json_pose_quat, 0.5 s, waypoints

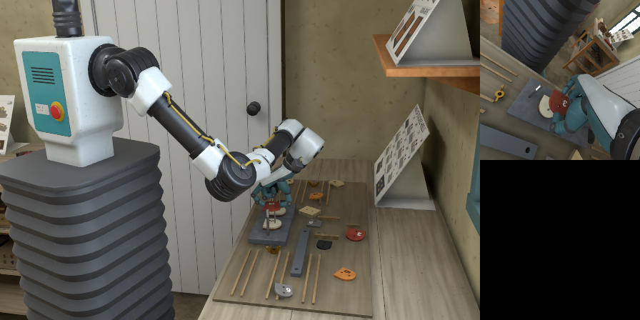R 342 -362 891, 1 0 -100, -32 95 0, 29, tips 16 18 107, 16 77 108, 6 45 62, -10 42 56, -22 42 51. Base. Camera -781 -1001 1486, 79 52 -32, 54 -84 -4
{"arm": {"position": [0.342, -0.362, 0.891], "rotation": [0.002, -0.164, 0.987, -0.002], "gripper": 0.029, "thumb": [0.016, 0.018, 0.107], "index": [0.016, 0.077, 0.108], "middle": [0.006, 0.045, 0.062], "ring": [-0.010, 0.042, 0.056], "little": [-0.022, 0.042, 0.051]}, "base": [0.000, 0.000, 0.000]}

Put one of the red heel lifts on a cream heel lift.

{"arm": {"position": [0.341, -0.361, 0.887], "rotation": [-0.001, -0.171, 0.985, 0.000], "gripper": 0.013, "thumb": [0.016, 0.024, 0.106], "index": [0.017, 0.071, 0.107], "middle": [0.006, 0.044, 0.063], "little": [-0.022, 0.041, 0.051]}}
